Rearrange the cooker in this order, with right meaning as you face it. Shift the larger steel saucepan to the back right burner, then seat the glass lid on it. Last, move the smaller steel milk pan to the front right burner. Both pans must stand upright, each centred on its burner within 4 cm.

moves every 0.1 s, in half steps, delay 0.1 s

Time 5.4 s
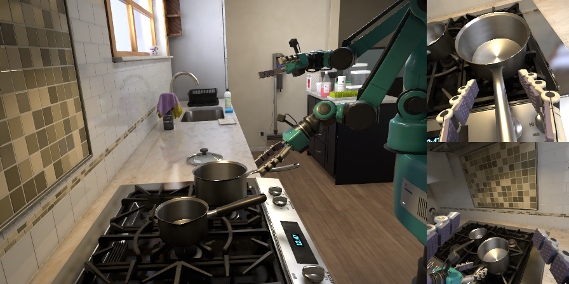C515 R551513544415507447454539580116e681460526 L536588491422562499499500600072e640472462

L481532498
L493514497
hold
hold
hold
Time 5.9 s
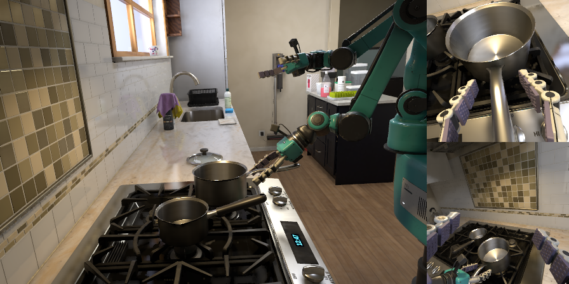C515 R552513544415507447453539580116e682460526 L533594491422562499499500600072e632478465

hold
L503496499500500500460
L503496499500500500460
L503496499500500500460
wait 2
L502498496500500500460
L502498496500500500460
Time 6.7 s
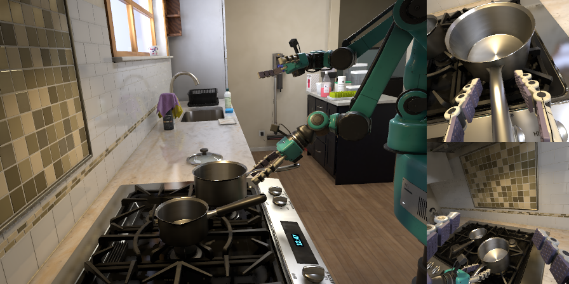C515 R551513544415507447453539580116e681460526 L533594491422563499499500600047e632478465

L501496498500500500473
L503496499
hold
L503490499
L503480499501500503500
L503464499500500504500
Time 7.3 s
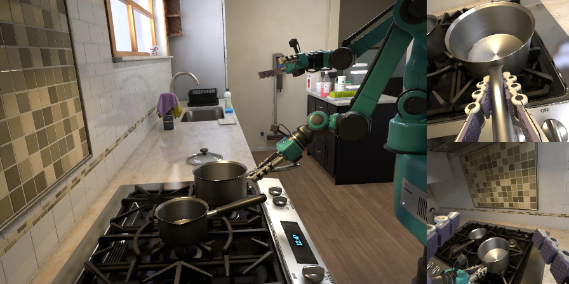C515 R551513544415507447453539580116e681460526 L533594491422563499499500600018e632478465

L503448497500502509500
L503438497500500511500
L502438496499500513500
L503446497
L503464497500500509500
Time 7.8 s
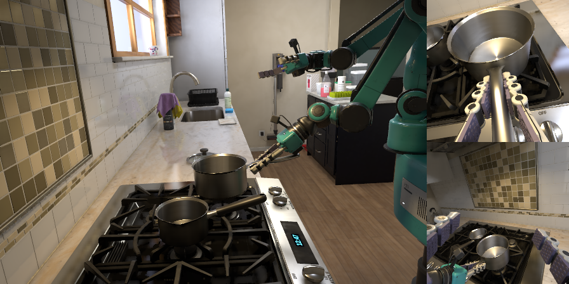C515 R551513544416507447453539580116e682460526 L532585491421561499499500600018e638473462

hold
hold
hold
L503494499499500506500
hold
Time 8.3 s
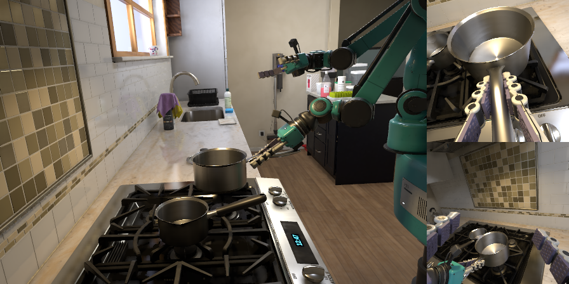C515 R551513544415507447453539580116e681460526 L532582491420559499499500600018e641471461

L503494499501500507500
hold
hold
L481494503500494504500
L456494511500486504500
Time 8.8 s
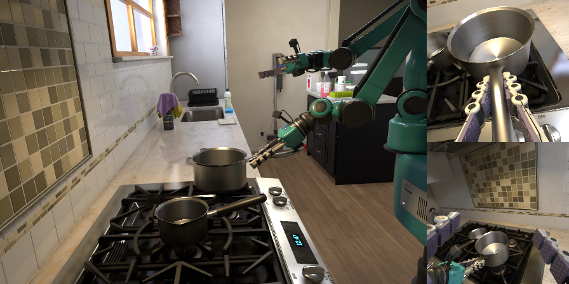C515 R551513544415507447453539580116e682460526 L532582491419558499498500600018e640472461

L421494520500478504500
L397494527500474504500
L380494530500470504500
L373494529501468503500
L371494530501464503500
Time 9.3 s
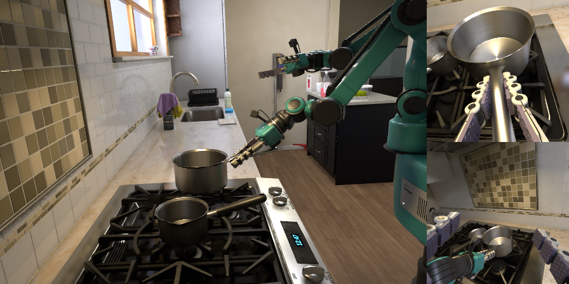C515 R551513544415507447454539580116e682460526 L514582496421559484481500598018e632478467

L371494530502462505500
L371494530500460504500
L373496531500460504500
L382504529500464504500
L393512525499466506500
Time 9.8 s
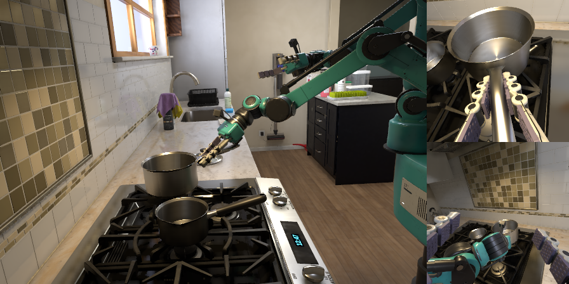C515 R551513544415507447454539580116e682460526 L487583503430561463453500588018e616498476

L419526519499474506500
L448540510
L472546503
L489540500
L499526497
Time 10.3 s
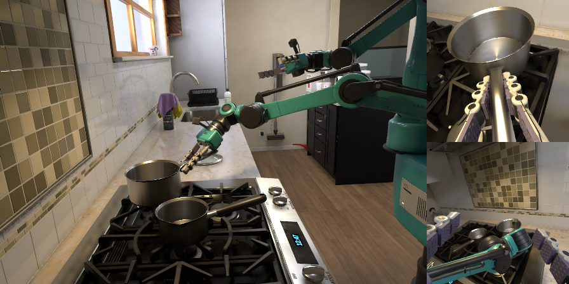C515 R551513544415507447454539580116e682460526 L473590507435560454441499581018e605527483

hold
hold
hold
hold
R503496497500500500465 L503494499502500501540
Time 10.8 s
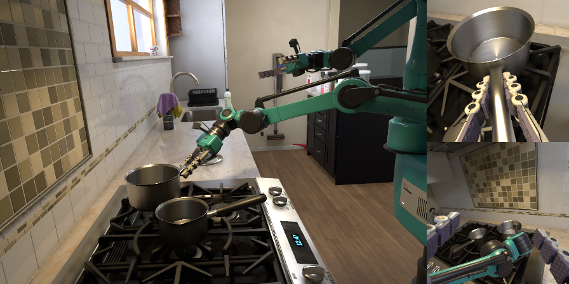C515 R551513544415507447453539580116e682460526 L473593507434559453442500581018e604531483

L501498498501500498540
L502498496501500498540
L502498496501500498535
hold
hold
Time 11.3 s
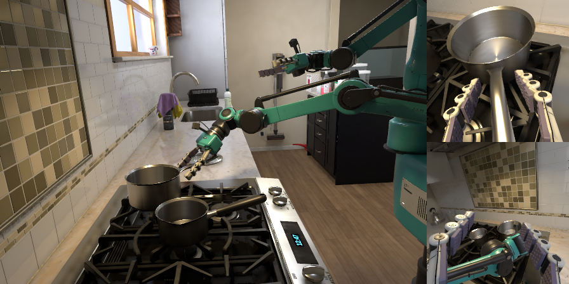C515 R552513544415507447453539580081e682460526 L473593506435560453442500581068e604532483

hold
R492490508500504504500 L506480501
R473482521502510510500 L510454502
R448472543504518517500 L521422498
R428462564506526522500 L533396489
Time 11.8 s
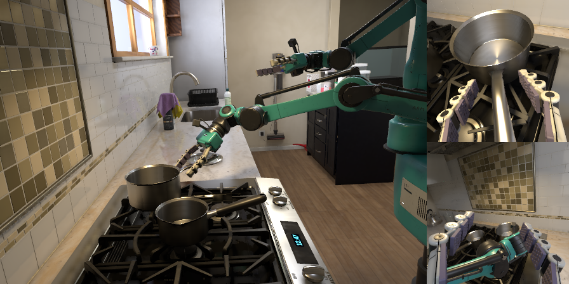C515 R549512546414505450455537581081e681460526 L473590507435560453442500581072e605530483

R414460582505534524500 L553394464500502500500
R407460592505538524500 L571410433501504498500
R406464599506542522500 L586434404501506498500
R408470604506544520500 L591454387501506498500
R410480609505548518500 L594466382501506498500
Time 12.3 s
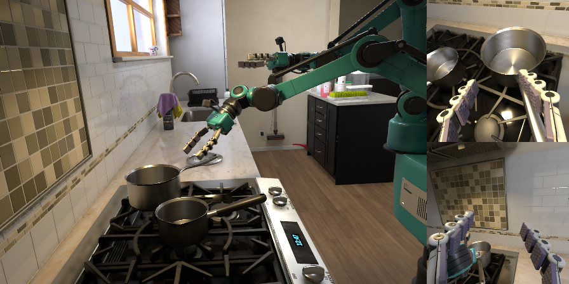C515 R531505563405492470469528591081e671460533 L485573497434560455444500583072e613503477

R413490613502550514500 L594472380502506496500
R416504616502550510500 L593474379
R422516618503550503500 L593474379502504496500
R425530616501550498500 L593474379501504498500
R430544614499552493500 L593474377501506498500
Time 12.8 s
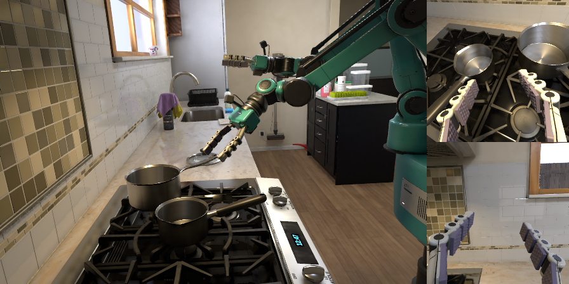C515 R513505587401485502498524597081e657463540 L503567473433562459448500585072e628480463

R435560607499550488500 L592474376501506498500
R440576601496548483500 L590474376501506498500
R446590592496546479500 L588476375502506496500
R451602586494544473500 L584478373
R457612573491540470500 L582480372501504498500
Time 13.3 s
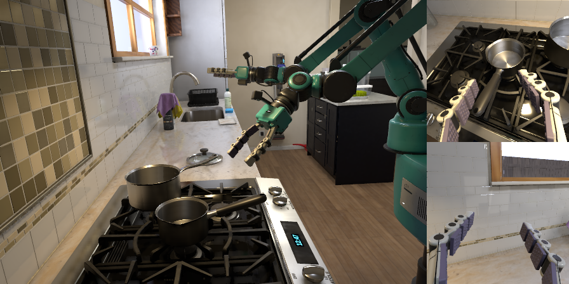C515 R500519608406493534531524592081e642470547 L520563448432563463452500588072e645467450

R463622558491536466500 L579480371501506498500
R469630545488530462500 L578482368501502498500
R475636533487526459500 L575484365498496499500
R479640519486522457500 L571486363498490499500
R483642510486518457500 L568488361498484499500
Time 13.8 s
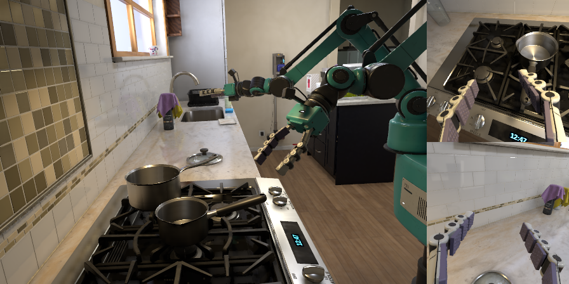C515 R493544620417517553556519581081e628479550 L535560422432564464453500588072e662461441

R487642499486514457500 L564488360500478500500
R493642490484510456500 L562490359500476500500
R498640479483508455500 L558492357499476502500
R501638472483504455500 L555494356497476501500
R503630464482500457500 L551496361498476499500
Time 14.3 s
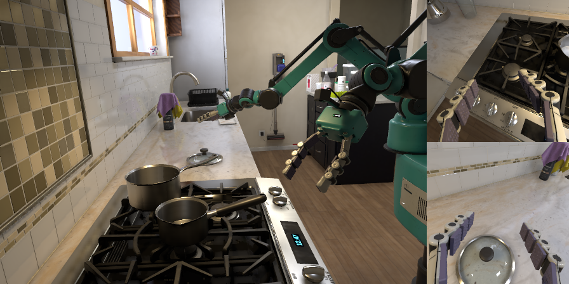C515 R491574619431545557567508574081e617489552 L547558394437564456442499581072e670460438

R506618461483498460500 L544496371498478499500
R507588468487498470500 L533496401500484500500
R505550478 L522496440
hold
hold
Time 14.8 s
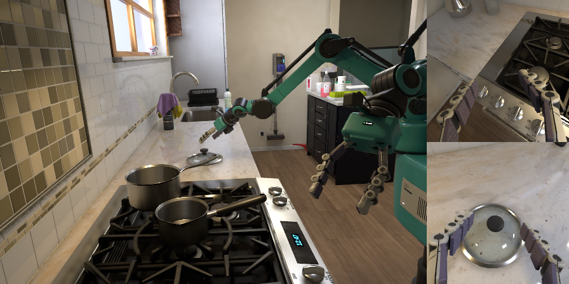C515 R491593613443563552568500574081e610497552 L554558373443565449433499574072e671460436

R503498499499500497500 L503498497498498499500
L501498498
hold
hold
hold
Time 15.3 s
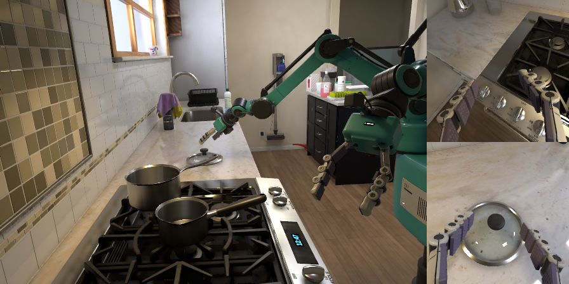C515 R491594613444564552567500574081e609498552 L554558373444564448432500574072e670460436

hold
R504494502 L502498501
hold
hold
R502496501
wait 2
R492516508
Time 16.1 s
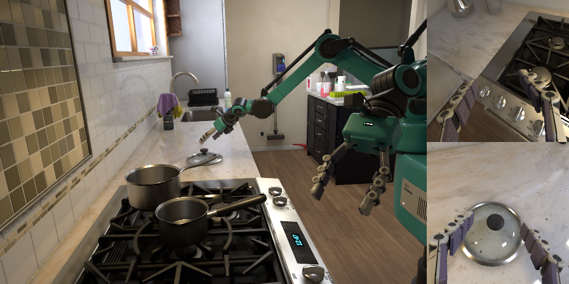C515 R491594613444564552568500574081e609498552 L554558373444564448432500574072e670460436

R482538516
R473560525
R467570529
R473562527
R480546520
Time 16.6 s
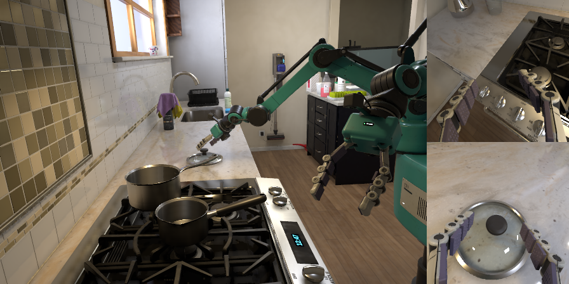C515 R486604617444564552568500574081e605506555 L554558373444564448433500574072e670460436

R491526511
hold
hold
hold
hold
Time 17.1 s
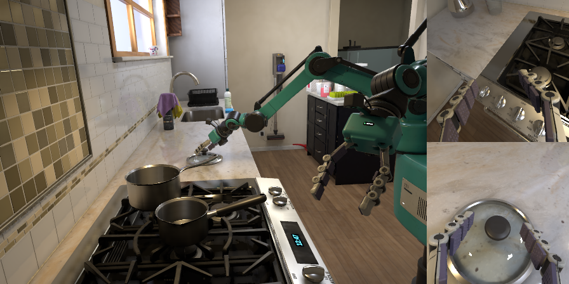C515 R484609619444564552568500574081e602512556 L554558373444564448432500574072e670460436

R502496501500500500460
R502496501500500500460
R502496501500500500460
hold
R501496498500500500460
R501496498500500500460
R501496498500500500460
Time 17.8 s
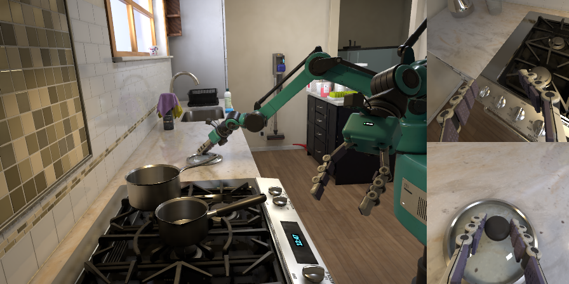C515 R484609620444564552568500574041e602513557 L554558373444564448432500574072e670460436

hold
R502492496
R501470492
R497446481500498500500
R491424450499492502500
